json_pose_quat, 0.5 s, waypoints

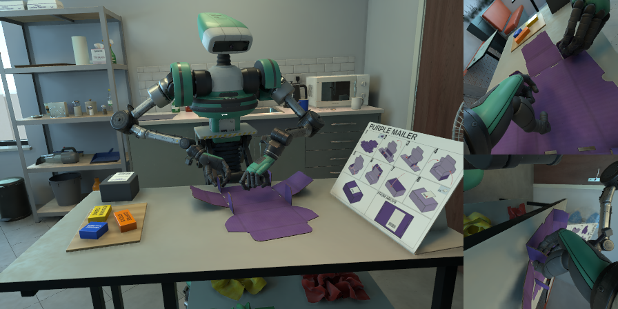R 306 -112 34, 76 -1 -65, -9 99 -12, 18, tips 16 32 123, 21 63 125, 4 67 125, -12 66 122, -28 68 109. L 424 4 32, 0 0 -100, -16 99 0, 29, tips 16 -16 107, 16 -78 107, 7 -43 74, -10 -40 66, -21 -39 60. Base. Camera 1439 -339 456, -94 24 -25, 26 97 -5
{"right": {"position": [0.306, -0.112, 0.034], "rotation": [0.416, -0.065, 0.906, -0.036], "gripper": 0.018, "thumb": [0.016, 0.032, 0.123], "index": [0.021, 0.063, 0.125], "middle": [0.004, 0.067, 0.125], "ring": [-0.012, 0.066, 0.122], "little": [-0.028, 0.068, 0.109]}, "left": {"position": [0.424, 0.004, 0.032], "rotation": [0.001, 0.081, -0.997, 0.001], "gripper": 0.029, "thumb": [0.016, -0.016, 0.107], "index": [0.016, -0.078, 0.107], "middle": [0.007, -0.043, 0.074], "ring": [-0.010, -0.040, 0.066], "little": [-0.021, -0.039, 0.060]}, "base": [0.000, 0.000, 0.000]}

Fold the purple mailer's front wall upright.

{"right": {"gripper": 0.000, "thumb": [0.016, 0.040, 0.121], "index": [0.021, 0.058, 0.124], "middle": [0.004, 0.062, 0.124], "ring": [-0.012, 0.062, 0.122], "little": [-0.027, 0.064, 0.109]}, "left": {"thumb": [0.016, -0.016, 0.106], "little": [-0.021, -0.039, 0.059]}}
